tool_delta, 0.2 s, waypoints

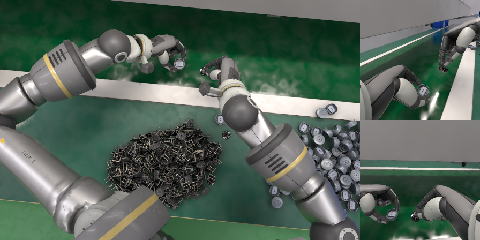R 71 856 269, -53 80 27, 48 2 88, 0, tips 12 36 105, 14 43 105, 5 37 57, -8 35 51, -18 34 46. L -1 895 296, 41 85 -33, -63 0 -78, 14, tips 14 -21 105, 13 -58 105, 5 -38 53, -8 -36 47, -18 -35 43. Camera 946, 0 99 16, 100 0 0

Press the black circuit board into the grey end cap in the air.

R501500497500500500500t501505498i501495498m500500500r500500500l500500500 L526485516495500508486t500490498i501510498m500500500r500500500l500500500
